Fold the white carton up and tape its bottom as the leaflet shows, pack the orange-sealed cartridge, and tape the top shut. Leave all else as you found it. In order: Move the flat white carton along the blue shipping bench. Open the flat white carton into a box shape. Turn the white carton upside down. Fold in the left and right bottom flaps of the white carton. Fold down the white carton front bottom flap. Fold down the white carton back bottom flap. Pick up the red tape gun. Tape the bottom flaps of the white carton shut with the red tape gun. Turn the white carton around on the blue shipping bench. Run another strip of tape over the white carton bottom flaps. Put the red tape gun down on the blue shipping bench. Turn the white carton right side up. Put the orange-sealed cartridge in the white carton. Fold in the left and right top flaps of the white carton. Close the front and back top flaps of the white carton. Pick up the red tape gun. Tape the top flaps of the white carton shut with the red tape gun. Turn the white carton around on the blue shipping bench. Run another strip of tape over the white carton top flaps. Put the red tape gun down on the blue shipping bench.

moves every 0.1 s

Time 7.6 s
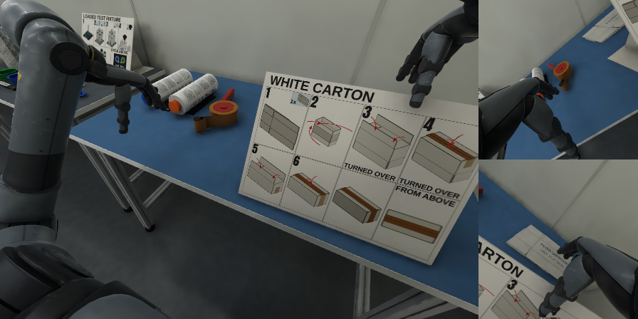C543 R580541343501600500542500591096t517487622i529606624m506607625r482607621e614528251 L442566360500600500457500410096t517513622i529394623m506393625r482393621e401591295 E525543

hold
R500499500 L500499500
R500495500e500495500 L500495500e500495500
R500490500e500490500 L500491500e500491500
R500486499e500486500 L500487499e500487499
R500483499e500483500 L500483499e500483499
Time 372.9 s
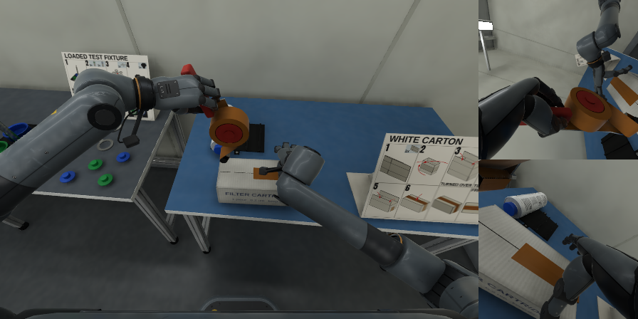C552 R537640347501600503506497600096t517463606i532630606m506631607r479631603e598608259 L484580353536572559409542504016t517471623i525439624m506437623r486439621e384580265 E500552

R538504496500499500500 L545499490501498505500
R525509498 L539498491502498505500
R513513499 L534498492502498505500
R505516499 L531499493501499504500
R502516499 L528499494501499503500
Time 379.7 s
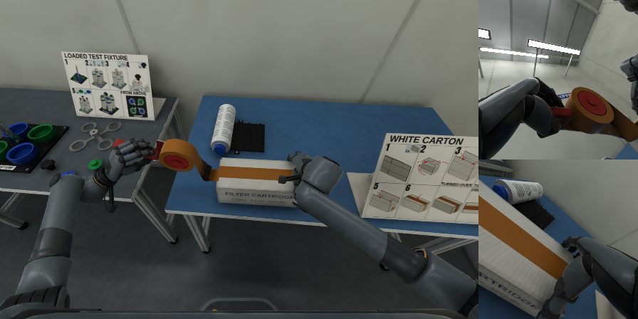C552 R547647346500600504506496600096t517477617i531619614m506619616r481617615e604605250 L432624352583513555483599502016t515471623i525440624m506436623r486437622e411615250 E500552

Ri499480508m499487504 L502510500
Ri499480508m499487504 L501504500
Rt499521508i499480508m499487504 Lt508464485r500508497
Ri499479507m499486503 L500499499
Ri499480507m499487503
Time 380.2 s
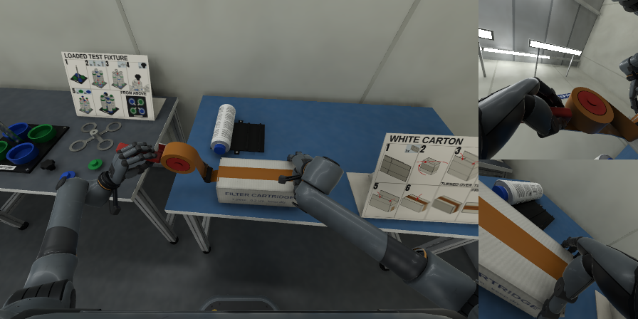C552 R546647346500600504506496600096t517475616i531619615m506619617r481617615e604605250 L432627352583512555485599502016t515471623i525440624m506436623r486437621e412615252 E500552

Rt499522509i499480507m499488503
Ri500481507m499488503
Ri500481507m499488503 L500498498
Ri500481507m499488503 L499498498t509464485r500508497
Ri500481507m499488503
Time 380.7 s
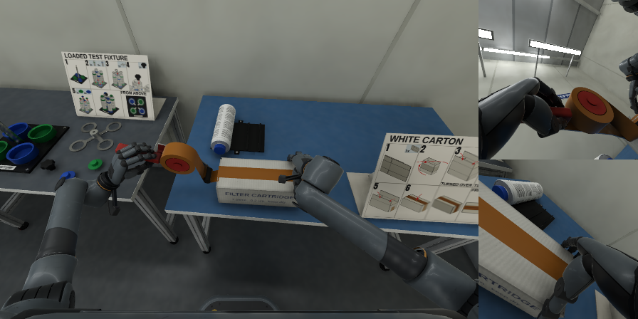C552 R546647346500600504506496600096t517474616i531619615m506619617r481617615e604605250 L432627352583512555484599502016t516471623i525440624m506437623r486437621e412615252 E500552

Ri500481507m499488503 L500498500
Ri500481507m499488503
Ri500481507m499488503 L501499500500500498500
Ri500481507m499488503 L504500499499500498500
Ri500481507m499488503 L507501499498499498500
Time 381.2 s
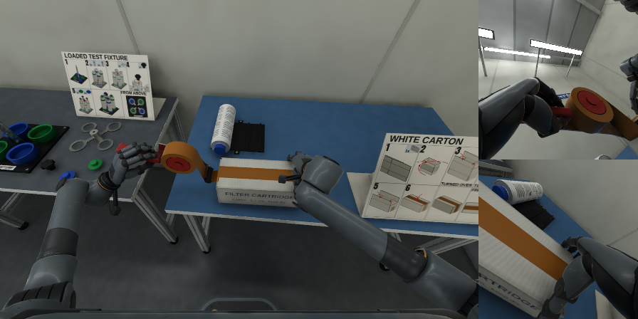C552 R547647346500600504506496600096t516474616i531619615m506619617r481617615e605605250 L433627352583512555485599501016t516471623i525440624m506437623r486437621e412615252 E500552

Rt500522509i500481507m499488503 L508502498498499497500e510506495
Ri500481506m498487503 L508502498498499497500e513507496
Ri500481507m498487503 L508501499498499497500
Ri500482506m498488503 L508501499498499497500
Ri500482507m498488503 L507502498499499497500
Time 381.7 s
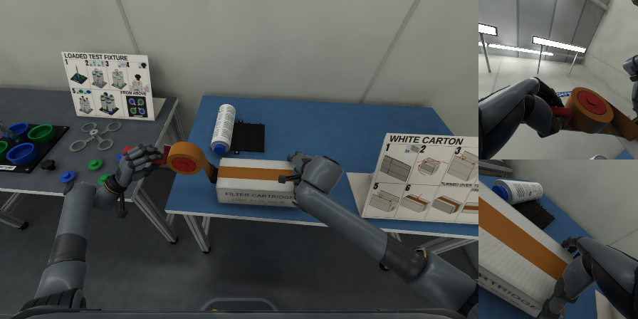C552 R547647346500600504506496600096t517474616i531619615m506618617r481617615e604605250 L437628352582511556489599497016t516471623i525440624m506437623r486437621e417618249 E500552

Ri500482507m498488503 L507502498499499498500
Ri500482507m498487503 L506505499
Ri500481506m498487503 L505509500t510464484i499517493r500508496
Ri500481506m498487503 L505510500
Ri500481506m498487503 L504510500
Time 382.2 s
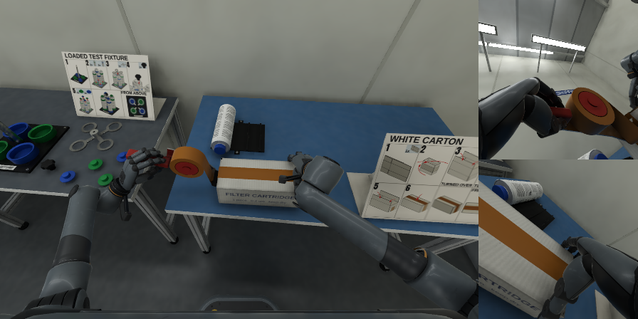C552 R547647346501600504506496600096t516474616i530618615m506618617r481617615e605605250 L438633351582512557489599496016t515471623i525441624m506437623r486437621e418618249 E500552

Ri500482506m498488503 L504510499500500499500
Rt501522509i500483507m498488503 L505508499500500500500t511464484r500507497
Ri500483507m498488503 L510497500500501505500
Ri500482506m498488503 L515485500501501511500
Ri500483506m498488503 L517479499501500514500
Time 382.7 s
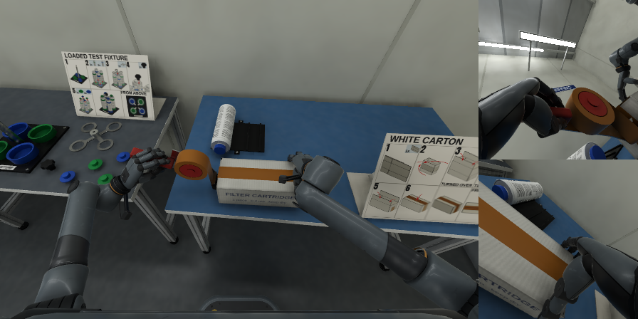C552 R547647346501600504506496600096t516474616i530618615m506618617r481617615e605605250 L441633351580521557477597497016t515471623i525440624m506437623r486436621e418619247 E500552

Rt502523509i500483506m498488503 L518478498501500514500
Ri500483506m498488503 L519480498501501514500e487496484
Ri500483506m498488503 L520482498501501514500e486494487
Ri500482506m498488503 L520484498501500513500
Ri500483506m498488503 L521484498501500512500
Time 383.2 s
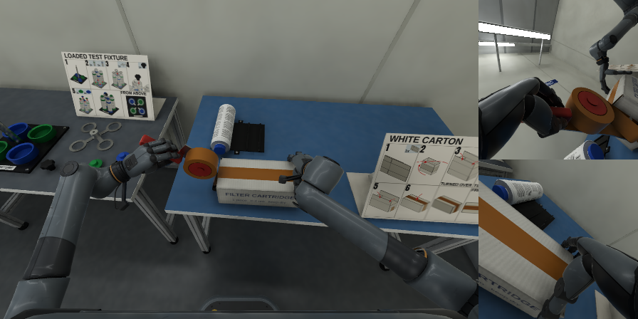C552 R547647346501600504506496600096t517474616i530618615m506618617r481617615e605605250 L451623351569545557446584498016t516471623i525440624m506437623r486437621e410616239 E500552

Ri500483506m498488503 L522485498501500512500
Ri500483506m498487503 L522485498501500512500
Ri500483506m498487503 L522486498501500513500
Ri500483506m498487503 L520487498501500511500
Ri500483506m497487503 L501484499501500506500t512464484r500507497
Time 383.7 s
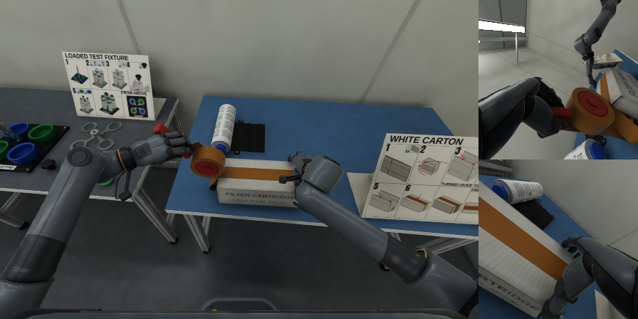C552 R547647346501600504506496600096t516474616i530618615m506618617r481617615e605605250 L460617350555560558427568499016t515471623i525440624m506437623r486437621e403611238 E500552

Ri500483506m497487503 L479478501
Ri500483506m497487503 L466472503500500498500e487490504
Ri500483506m497488503 L467469503t505467485i498522491m500509496r499504498
Ri500483506m497487503 L474465502t502468486r499503499
Ri500483506m497487503 L482460501
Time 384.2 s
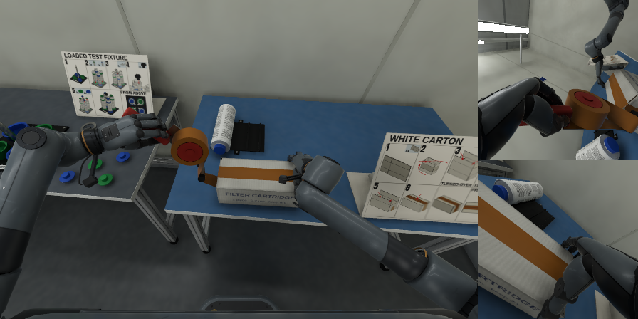C552 R547647346501600504506496600096t517474616i530618615m506618617r481617615e605605250 L445600351555560558426567499016t522469623i525436625m506437623r486439620e396605239 E500552

Ri500483506m497487503 L486457501
Ri500483506m497487503 L487456501
Ri500483506m497487503 L487456501t502468486r499504499e488484510
Ri500483506m497487503 L488458501
Ri501483506m497487503 L493474500
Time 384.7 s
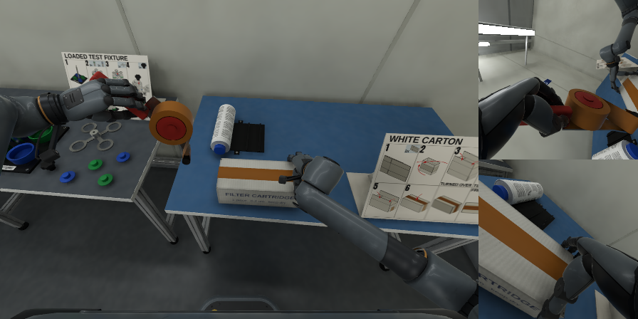C552 R547647346501600504506496600096t517474616i530618615m506618617r481617615e605605250 L438577351555560558426567499016t521469623i525437625m506437623r486439620e389598245 E500552

Ri501483506m497487503 L498492499t501468486r500504498
Ri501483506m497487503 L500498500
Ri501483506m497487503 L500499500
Ri501483506m497487503
Ri501483506m497487503
